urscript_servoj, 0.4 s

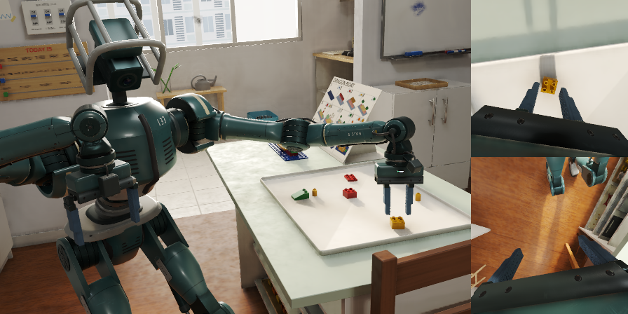R joints 121 62 -97 124 -67 98 -117, 343 -237 182, 0 0 -100, 0 100 0, 110. L joints 77 37 -50 39 -116 97 -55, 615 420 52, 8 -10 -99, -79 -62 0, 40. Torso joints 260. Base. Camera 1091 -579 558, -70 65 -31, 69 72 -7
servoj([2.1114, 1.0748, -1.6958, 2.1622, -1.1607, 1.7189, -2.0393]) # right
rq_move(0) # right
servoj([1.3470, 0.6391, -0.8705, 0.6868, -2.0276, 1.6972, -0.9603]) # left
rq_move(163) # left
set_torso([0.260])
set_base([0.000, 0.000, 0.0000])

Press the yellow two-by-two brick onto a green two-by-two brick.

servoj([1.3037, 0.6382, -0.8743, 0.6834, -2.0225, 1.6509, -0.9653]) # left
